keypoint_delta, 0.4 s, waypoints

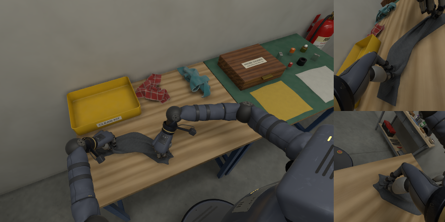R -24 851 360, -2 100 -3, -54 -3 -84, 0, tips 15 37 126, 24 48 125, 7 51 126, -10 43 56, -22 42 51. L -280 848 403, 4 100 6, -54 8 -84, 0, tips 15 -38 126, 25 -50 126, 7 -51 126, -10 -41 57, -21 -40 52. Base. Camera 875, -1 81 59, 100 1 0

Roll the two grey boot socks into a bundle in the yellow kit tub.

R500500500t502520493i497492497m498491495r500500500l500500500 L501470509499500501493500504t502480493i497509496m499508496r499498499l500499499 B500500500
